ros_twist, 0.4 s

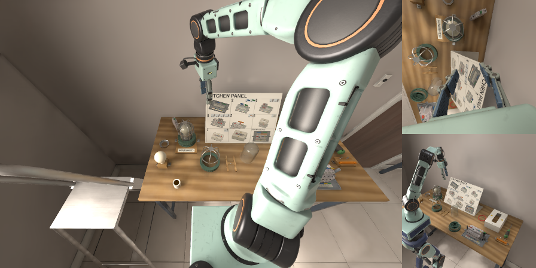R 556 110 308, 18 -5 -98, 93 34 15, 62. Base. Head 0 50. Camera -3 135 686, 64 0 -77, 0 -100 0

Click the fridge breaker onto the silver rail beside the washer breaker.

twist: {linear: {x: 0.103, y: 0.262, z: -0.002}, angular: {x: 0.02, y: 0.14, z: 0.10}}
gripper: {position: 0.065}
cmd_vel: {linear: {x: 0.000, y: 0.000}, angular: {z: 0.000}}
head: {pan: 0.00, tilt: 0.00}
